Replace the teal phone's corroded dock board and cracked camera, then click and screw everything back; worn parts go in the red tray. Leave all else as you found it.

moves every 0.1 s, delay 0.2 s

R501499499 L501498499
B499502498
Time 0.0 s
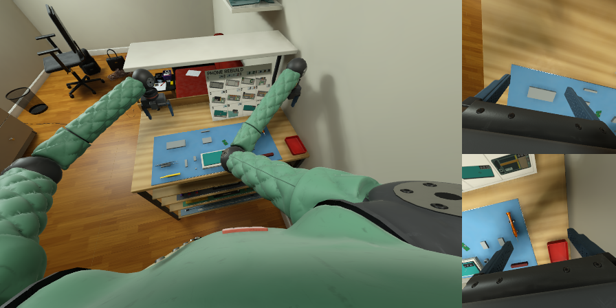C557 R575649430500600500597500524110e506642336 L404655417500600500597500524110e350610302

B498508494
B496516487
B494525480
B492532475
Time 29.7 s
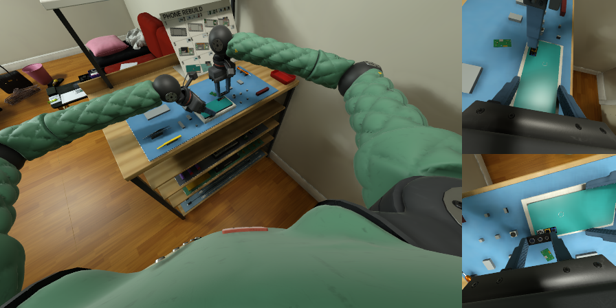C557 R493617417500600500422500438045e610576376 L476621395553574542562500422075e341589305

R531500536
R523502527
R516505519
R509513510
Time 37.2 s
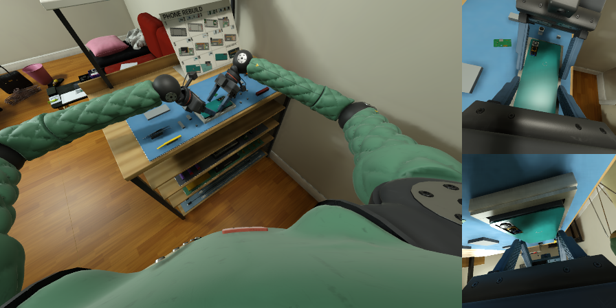C557 R481619398440564452563500422075e621604361 L476621395553574542562500422075e340588305

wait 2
R500500499
R500501499
R500501499
R500501499
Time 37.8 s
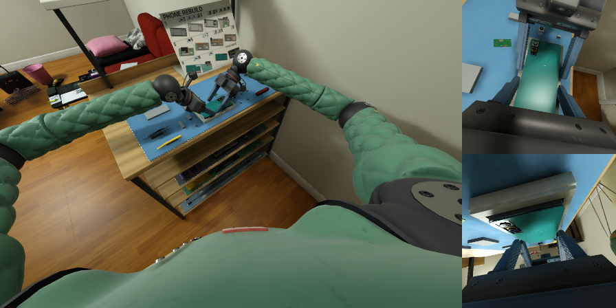C557 R481619398440564452563500422075e621604361 L476621395553574542562500422075e340588305

hold
hold
R500501499500500499488
hold
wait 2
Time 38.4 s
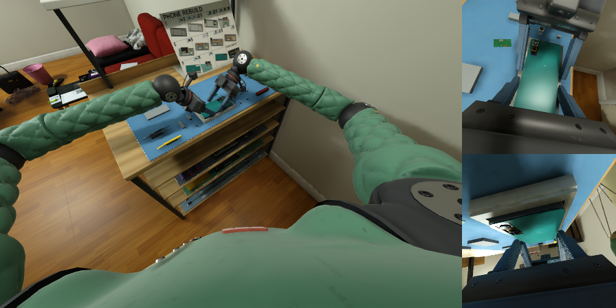C557 R481620398440564452563501422075e621604361 L476621395553574542562500422075e340589305

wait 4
R500499499
R500498499
R500497499
R500496499499500500500
R500495499
R500494499
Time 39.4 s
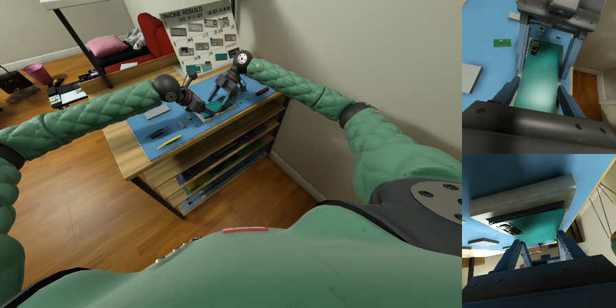C557 R481620398440564453562501422074e621604361 L476621395553574542562500421075e340588305

R500495499
R500497499
hold
R500498499
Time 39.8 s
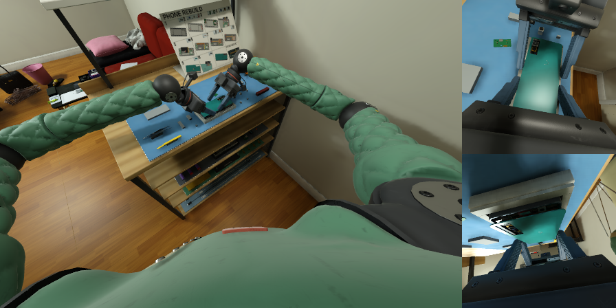C557 R481619398440564452562500422074e621604361 L476621395553574542562500421075e340588305

hold
hold
R500499499500500500507
hold
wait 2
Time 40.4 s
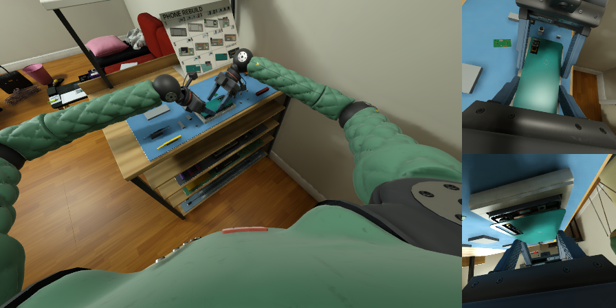C557 R481618398440564452562500422074e621604361 L476621395553574542562500421075e340588305

hold
hold
L501506500499500500517
hold
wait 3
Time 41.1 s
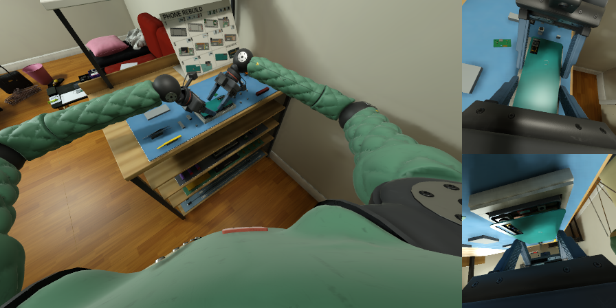C557 R481618398440564452562500422074e621604361 L476621394553574542562500421089e340589305

hold
L499503502499500500500
L499498502
L496491500
L493482494
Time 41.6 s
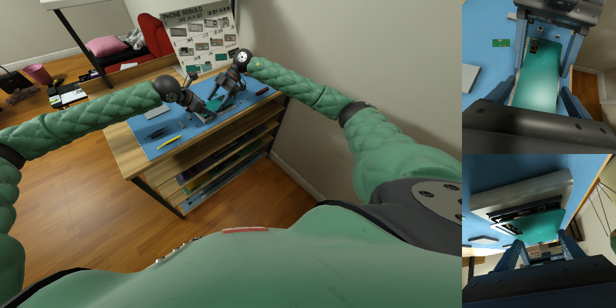C557 R481618398440564452562500422074e621604361 L476621394552574542562501421092e340589306

L486473486
L481467479
L480465473500500500496e481480482
L484464467
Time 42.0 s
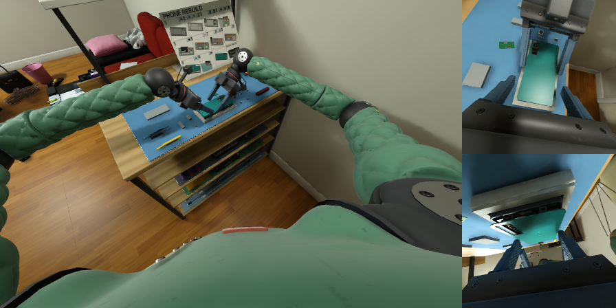C557 R481618397440564452562500422074e621603360 L472613391553574542562500422092e338585302

R499497499 L490467463
R499492499 L494469461500500500496
R495490499 L496472461
R487492498 L497475466499500500496
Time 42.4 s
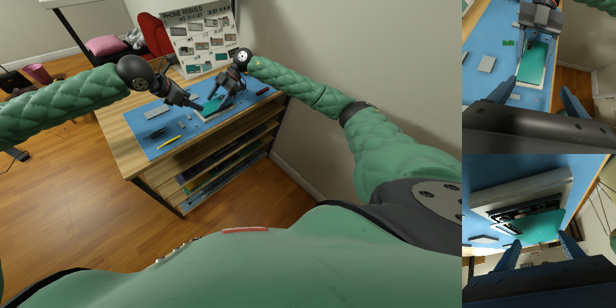C557 R481617397440564452562500422074e621603361 L466598377553574542562500422084e329576294

R474496498 L498480473
R461498498 L498486481500501500496
R451499496 L499491487
R448499495 L500494492500500500496
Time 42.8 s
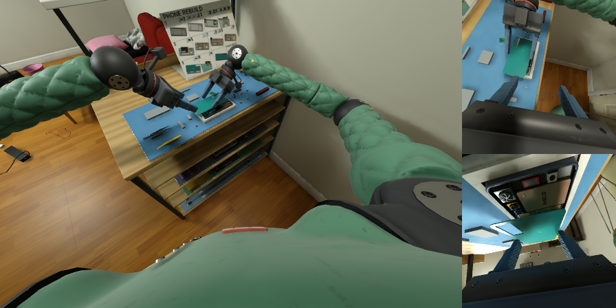C557 R472615397440564452562500422074e616603364 L464589364552574542562500422076e324571288

R445499495 L500496495
R446498496 L501498498500500500496
R446498496 L501498499
R447499495 L501498499500500500496
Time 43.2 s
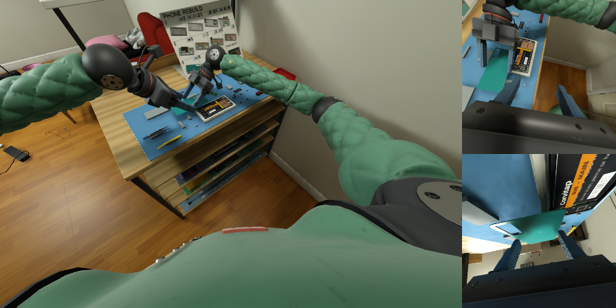C557 R450615396440564452563499422074e598605370 L464587361552574542562500422068e324570286

R448498495 Le501498501
R450498496 L502499499500500500496
R459499497
R468501497 L502499499500500500496
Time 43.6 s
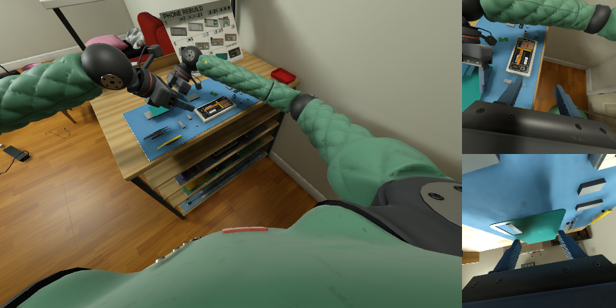C557 R427615394440564452563499422074e577605375 L464587361553574542562500422060e324569286

R480505498
R491512499 L502499499500500500496
R497516499
R500514499 L501499499500500501496
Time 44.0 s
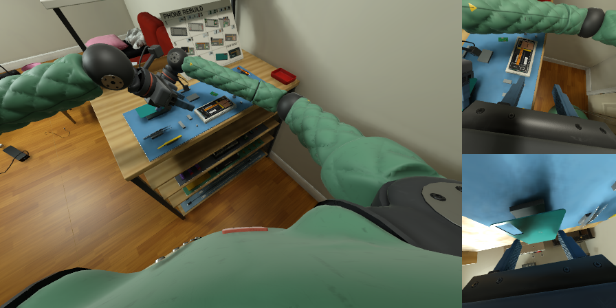C557 R414617393440564452562500422074e564605377 L465587361553574542562500422052e324569287

R501510499
R501506499 L501498499500501500496
R501503499
L502499499500500500496
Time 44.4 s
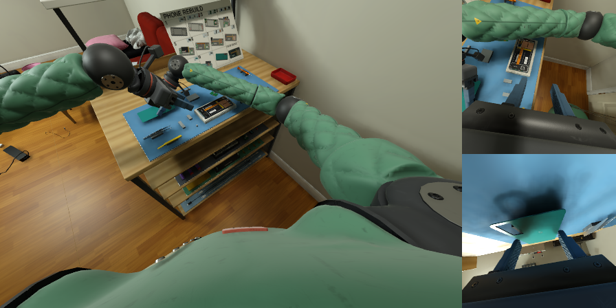C557 R413623393440564452562500422074e563608375 L465587361552574541562500422044e324569287

hold
hold
hold
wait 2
L502499500500500500497
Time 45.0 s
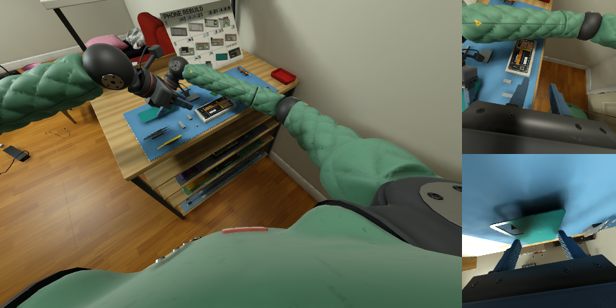C557 R413624393440564452562500422074e563609375 L465587361553574541562500421040e324569287

hold
L502499499
hold
hold
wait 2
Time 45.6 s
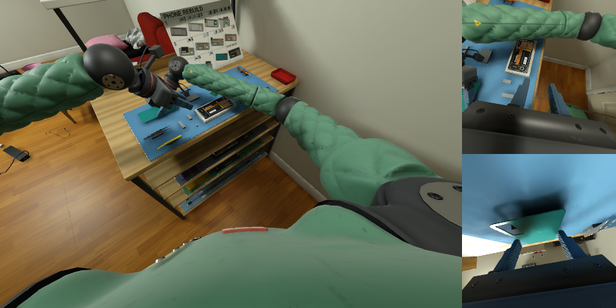C557 R413624393440564452562500422074e563609375 L465587361553574541562500421037e324569287

R501500500500500499510
hold
hold
hold
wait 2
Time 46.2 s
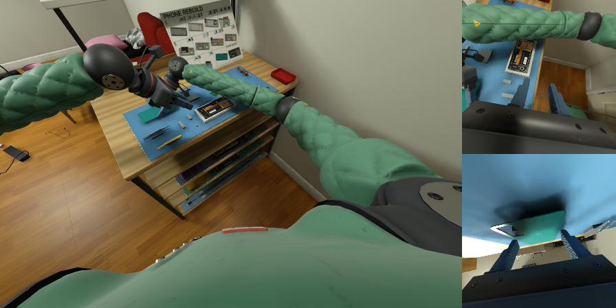C557 R413624393440564452562500422084e563608375 L465587361553574541562500421037e324569287

L502498499
hold
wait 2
R501491499
R502484499
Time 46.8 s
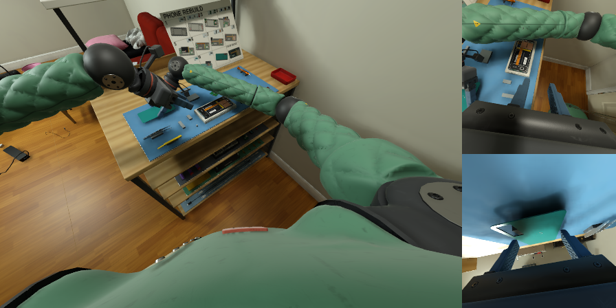C557 R413624393440564452562500422084e563608375 L465587361553574541562500421037e324569287

R504479501500501500500
R507478504500503499460
R515483510500506496460
R525491516499509494460
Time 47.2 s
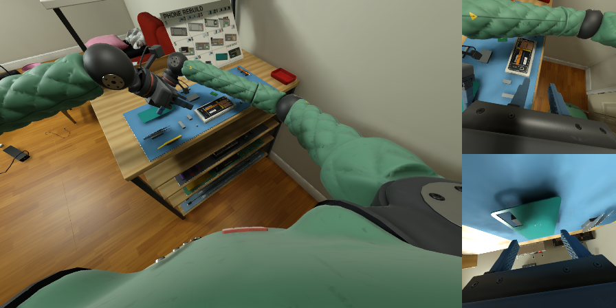C557 R414619393440564452562499421084e564606376 L465587361553574541562500421037e325569287

R535497524499512491471
R543498530499515489500
R545498532499517488500
R547499533499518488500
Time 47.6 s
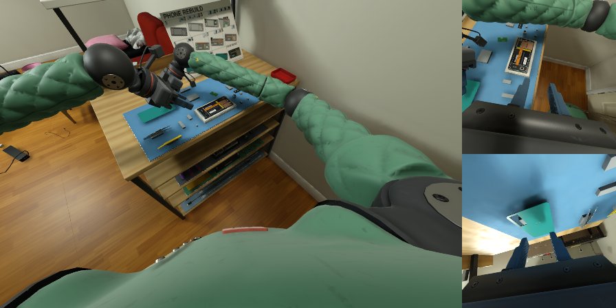C557 R424615401440569460551494414034e572600378 L465587361553574541562500421037e325569287

R547499533499517488500e528479502
R547499532498517488500
R548499533498518488500
R547499532499517488500 L501498500
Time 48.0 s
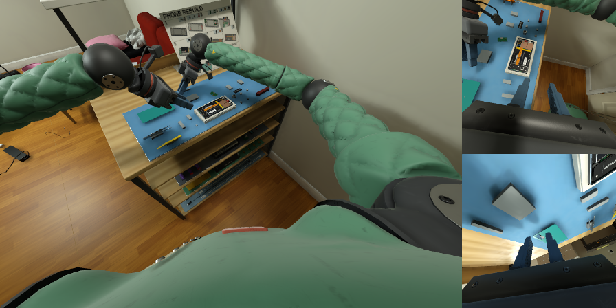C557 R443615415445579473525485404027e587591379 L465587361553574541562500421037e324569287

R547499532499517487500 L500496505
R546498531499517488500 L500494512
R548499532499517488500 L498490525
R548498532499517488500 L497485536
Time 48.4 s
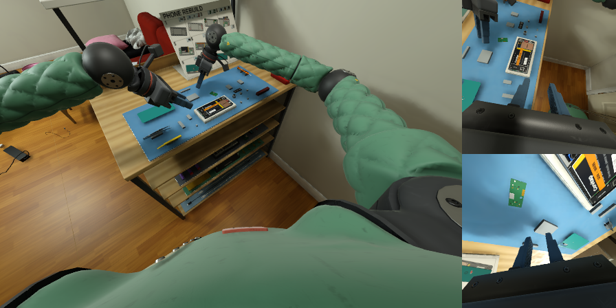C557 R463615429455588484496481402027e598583378 L465587362553574541562500421037e324568287

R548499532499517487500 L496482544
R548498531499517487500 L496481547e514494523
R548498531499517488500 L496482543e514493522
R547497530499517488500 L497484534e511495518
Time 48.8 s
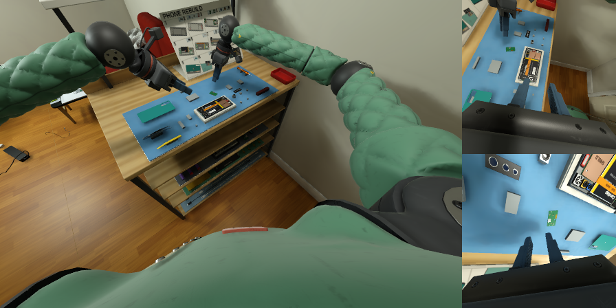C557 R483615444468595493468482407027e605576377 L463581376553574541562499421037e327567293

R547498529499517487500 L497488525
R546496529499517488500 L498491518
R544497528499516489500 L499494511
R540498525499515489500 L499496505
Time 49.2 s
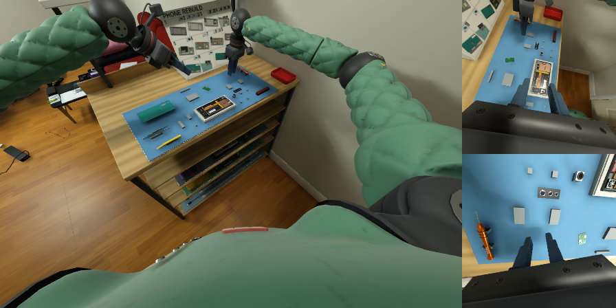C557 R504615457485599497442488419027e609569377 L461575392553575541562499421037e331563300

R532499519500512491500
R524500514500508493500
R514504509500505496500 L500498499
R506509504
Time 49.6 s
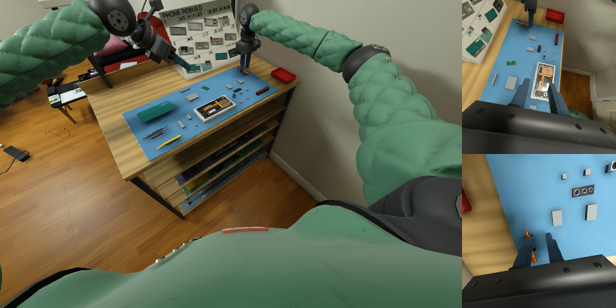C557 R521615468499600497425497434027e609565377 L461574396553574541562500421037e332563302

R502509500
R500505499
hold
hold
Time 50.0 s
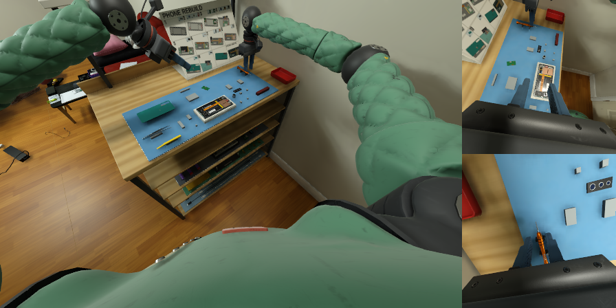C557 R525618471502600496422500438027e608565377 L461574396553574541562500421037e333563302

hold
R500499499
hold
L499499499
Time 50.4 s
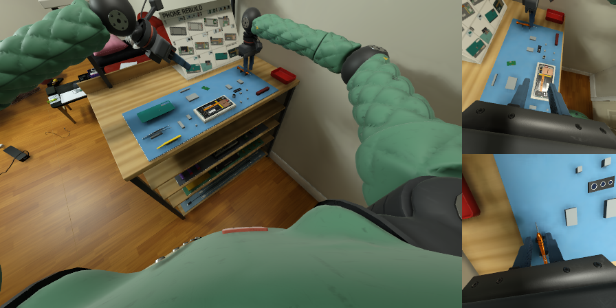C557 R525619471502600497422500438027e608566377 L461574396553574541562500421037e333563302

L498499498
hold
hold
hold
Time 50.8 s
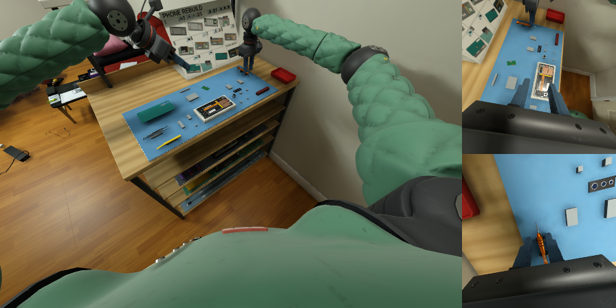C557 R525619471502600497422500438027e608566377 L460574395553574541562500421037e332563301

hold
hold
hold
hold
hold
R499497498
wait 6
R500502499500500499500
R500506499
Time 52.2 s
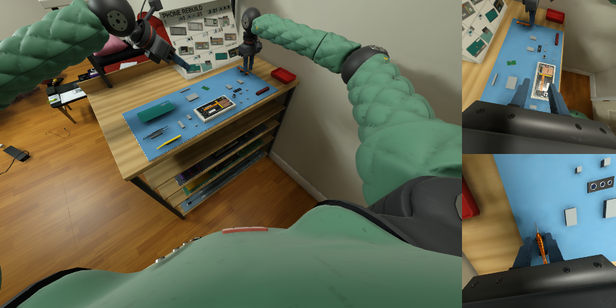C557 R525619471502600497422500438027e608566377 L460574395553574541562500421037e332563301

R500508499500501500500
R500508499
R500506499
R500503498
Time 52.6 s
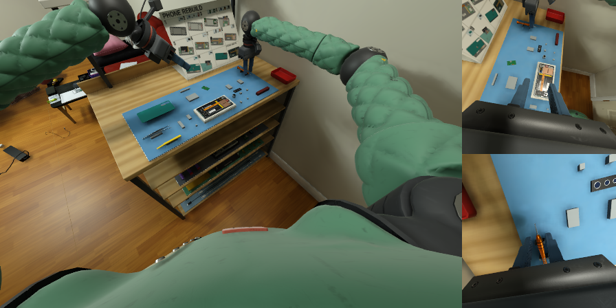C557 R525622471503600496421500438027e608567377 L460574396553574541562500421037e332563301

hold
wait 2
R500498499500500500473
hold
hold
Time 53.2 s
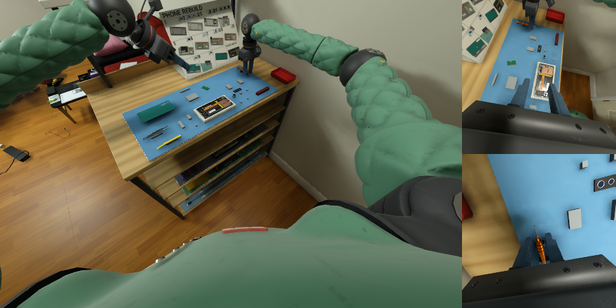C557 R525624471503600496421500438027e608568377 L460574395553574541562500421037e332563301

hold
hold
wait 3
R500492499
R500486499
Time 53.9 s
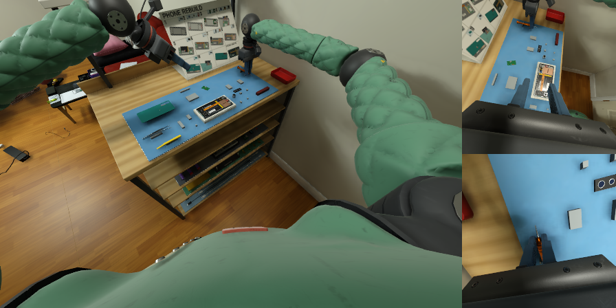C557 R525624471503600496421500438012e608568377 L460574396553574541562500421037e332563301

R499479498 L500498499
R498477497500498500500
R494478493501495503500
R489482486501492506500
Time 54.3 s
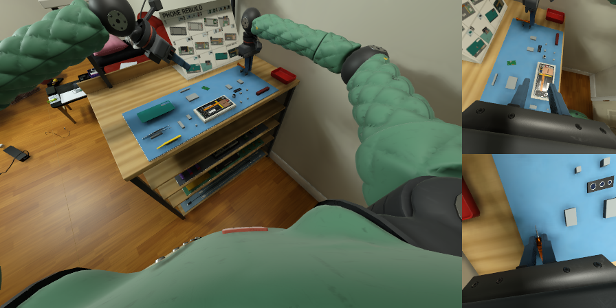C557 R525618471503600496422500438012e608566377 L460574396553574541562500421037e332563301

R483487478501487509500
R476489472501481512500e507507496
R473490468501478515500e509509495
R472489467501478515500
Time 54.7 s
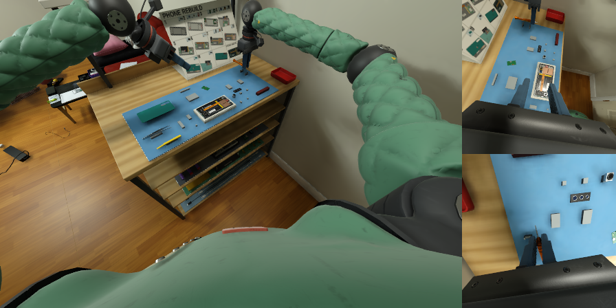C557 R519611464493600498433494426012e612565376 L460574396553574541562500421037e332563301

R471490465501478516500
R470489464501477516500
R471490464501477516500
R471489464502477516500
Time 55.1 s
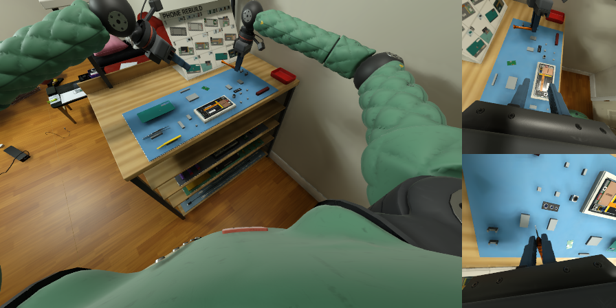C557 R507608450472596494464484408011e618568373 L460574396553574541562500421037e332563301

R471489463502477516500
R472488463501476516500
R472488463501476516500
R472488463501477516500
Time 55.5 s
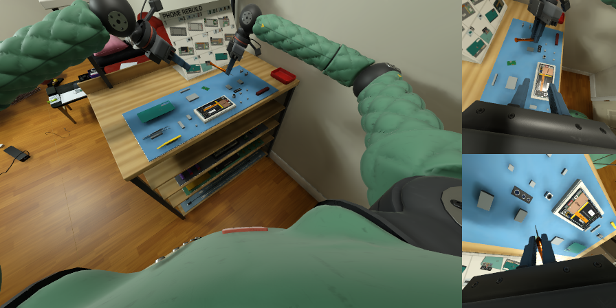C557 R495603435455588484501483401011e621575370 L460574396553574541562500421037e332563301

R473488463501478515500
R474489464501478515500
R476490466501479514500
R481491473501483511500
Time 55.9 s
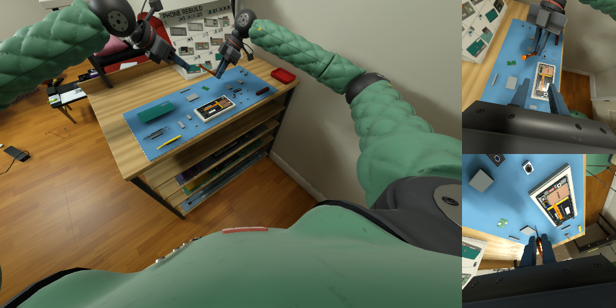C557 R483599419444577468537489408011e619582370 L460574396553574541562500421037e332563301

R486493480501488508500
R491495485500491506500
R495496490500494504500
R497497494500497502500
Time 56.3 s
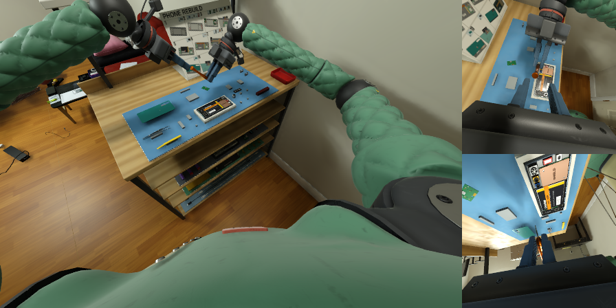C557 R476596409442569456559498419011e614588370 L460574396553574541562500421037e332563302

hold
hold
hold
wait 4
L503503501
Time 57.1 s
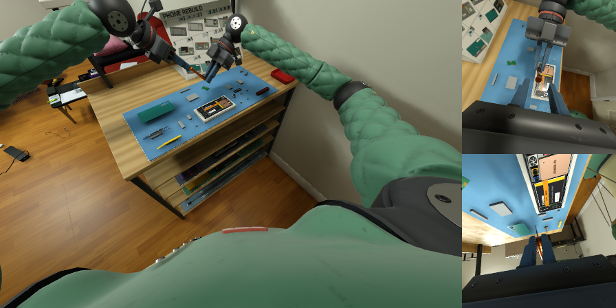C557 R474595407442567454562500422011e612590371 L460574396553574541562500421037e332563302

L507508504
L513516508
L517522512
L518524513
L518523513
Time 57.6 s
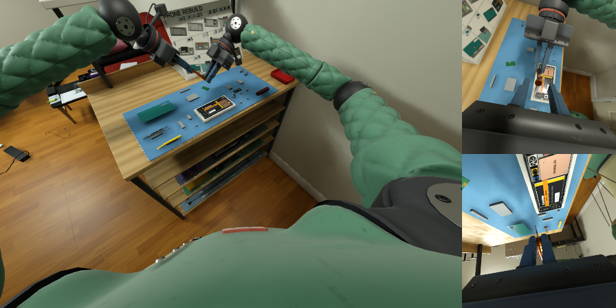C557 R474595407442567454562500422011e612590371 L463578398553574541562500421037e335565304

L515519510
L511513507
L507509504
L505506502
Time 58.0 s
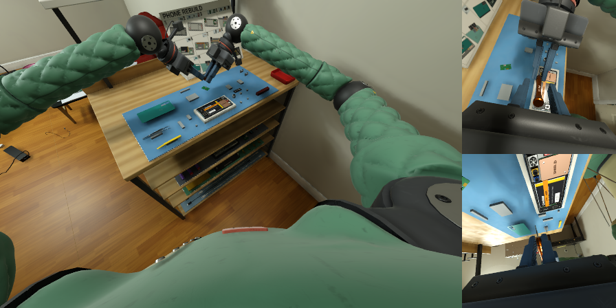C557 R474596407442567454562500422011e612590370 L471588404553574541562499421037e340571310

R500499499 L503504501e504501504
L502502501e504500504
Le504505503
hold
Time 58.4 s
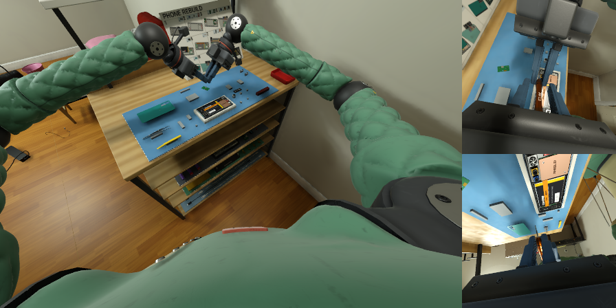C557 R474596407442567454562500422011e612590370 L473592406553574541562500421037e342572312

hold
L500499499500500500463
hold
hold
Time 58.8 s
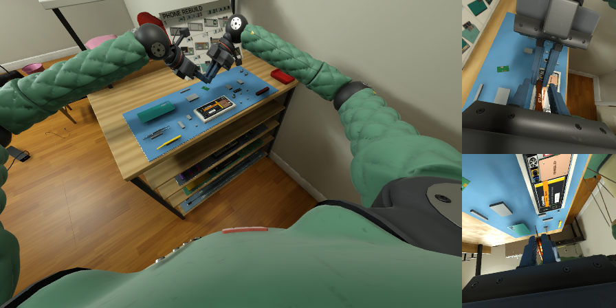C557 R475596407442567454562500422011e612590370 L473593406553574541562500421037e343573312

hold
hold
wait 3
R500498499500500500523
hold
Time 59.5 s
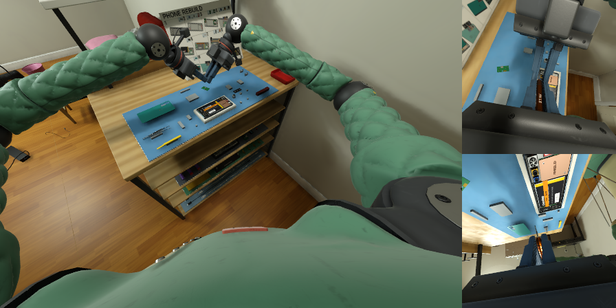C557 R475596407442567454562500422011e612590370 L473593406553575541562500421012e343573312

hold
hold
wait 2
R503494501
R509489505
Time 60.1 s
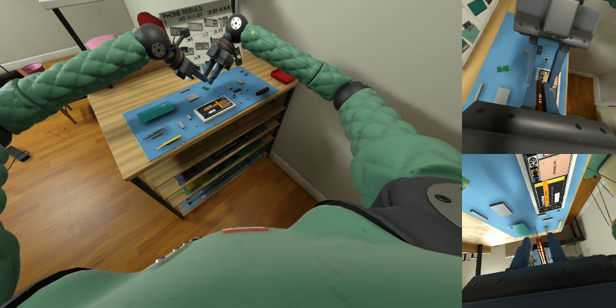C557 R475596407442567454562500422034e612590370 L473593406553575541562500421012e343573312

R517483509
R524480511501500500500
R532484506502500499500e516488496
R539491499502500497500
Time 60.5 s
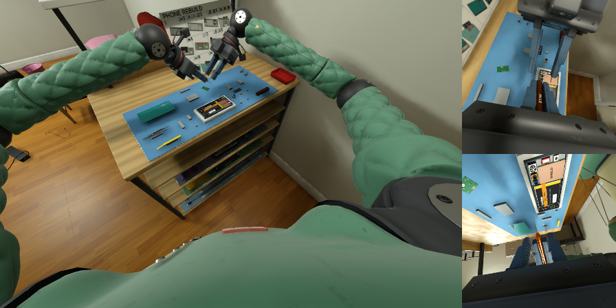C557 R480591410442567454562500422034e614588370 L473593406553574541562500421012e343573312

R547497493502500496500 L500498498501504501500
R552500490503500496500 L500499498501510503500
R555502490503500496500 L499501498500518505500
R554502490503500496500 L498502498500526507500
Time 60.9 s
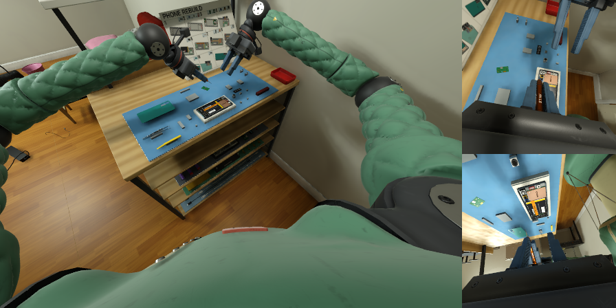C557 R498588409445571456562500421034e626583365 L473593406554575539558501419012e343573312

R555501489503500496500 L497503497500533509500
R554501489503499496500 L497503497501535510500e518496519
R555501489503499495500 L496503497501537510500
R554500489503500495500e532486472 L495503497501537510500
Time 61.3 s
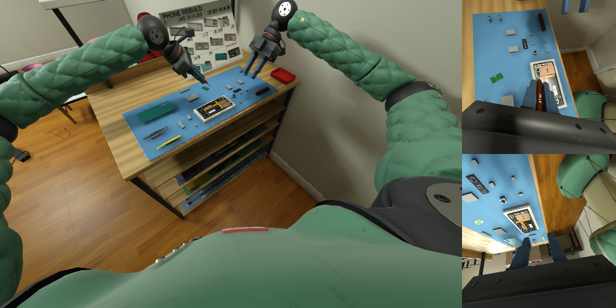C557 R522589405448576460562500421034e644580354 L473594405556581517521506402012e345572316

R554501489503500495500 L494503497501536510500
R554501489503499496500 L494502497501536510500
R553501489503499496500 L494503497502536510500e527491523
R554500489504500495500 L493504496503537509500e525488521
